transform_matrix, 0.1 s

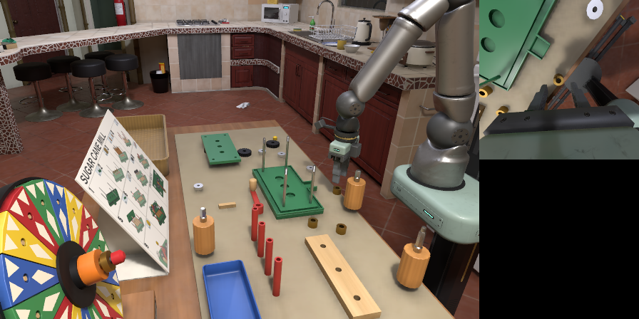R 345 -43 74, -1 0 -100, -77 -64 1, 46. Base. Camera 848 803 592, -20 -87 -45, -98 22 1
matrix: 0.643 -0.766 -0.007 0.345 -0.766 -0.643 -0.001 -0.043 -0.003 0.006 -1.000 0.074; gripper: 0.046
base: 0.000 0.000 0.000

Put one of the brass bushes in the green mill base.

matrix: 0.644 -0.765 -0.006 0.345 -0.765 -0.644 0.000 -0.043 -0.004 0.005 -1.000 0.064
